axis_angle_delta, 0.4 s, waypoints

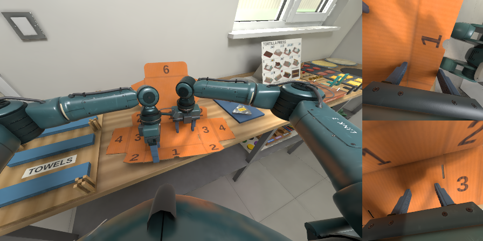R 490 -68 15, 1 0 -100, 5 -100 0, 59. L 374 55 28, -34 -2 -94, -94 -3 34, 76. Base. Camera 108 -9 416, 74 -8 -67, -11 -99 0

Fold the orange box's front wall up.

right position: 0.1 0.0 -1.0; rotation: -0.27 0.93 -0.26 0.6; gripper: 6.0
left position: -3.4 0.0 -0.3; rotation: 0.05 -1.00 0.01 40.2; gripper: 6.0
base: 0.0 0.0 0.0
